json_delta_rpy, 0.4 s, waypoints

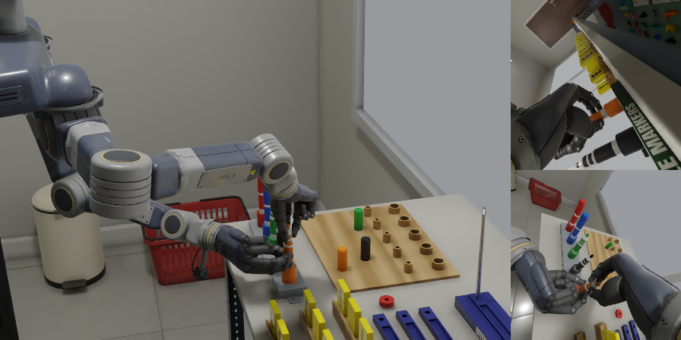R 447 -349 125, 0 0 -100, 75 66 0, 7, tips 15 36 124, 24 57 126, 6 58 125, -10 41 58, -21 40 53. L 443 -346 71, 94 -35 -5, 35 94 0, 12, tips 14 -33 124, 24 -60 125, 6 -60 125, -10 -43 55, -22 -42 51. Base. Camera -191 -1640 905, 37 83 -41, 91 -42 -4

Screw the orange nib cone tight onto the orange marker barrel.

{"right": {"position": {"x": -0.9, "y": 1.3, "z": -0.1}, "rotation": {"roll": -0.2, "pitch": -0.2, "yaw": -28.3}, "grip": 0.00, "thumb": {"thumb_x": 1.5, "thumb_y": 10.9, "thumb_z": -3.3}, "index": {"index_x": -1.6, "index_y": -7.0, "index_z": -2.3}, "middle": {"middle_x": -0.2, "middle_y": -5.5, "middle_z": -2.6}, "ring": {"ring_x": -1.0, "ring_y": 1.2, "ring_z": -1.5}, "little": {"little_x": 0.1, "little_y": 0.8, "little_z": -1.0}}, "left": {"position": {"x": 0.6, "y": 0.9, "z": -0.4}, "rotation": {"roll": 0.0, "pitch": 0.0, "yaw": 0.1}, "grip": 0.00, "thumb": {"thumb_x": 1.8, "thumb_y": -18.0, "thumb_z": -6.0}, "index": {"index_x": -1.8, "index_y": 9.2, "index_z": -2.7}, "middle": {"middle_x": -0.1, "middle_y": 8.6, "middle_z": -4.1}, "ring": {"ring_x": -0.1, "ring_y": -0.3, "ring_z": -0.2}, "little": {"little_x": 0.4, "little_y": 0.0, "little_z": 0.0}}}
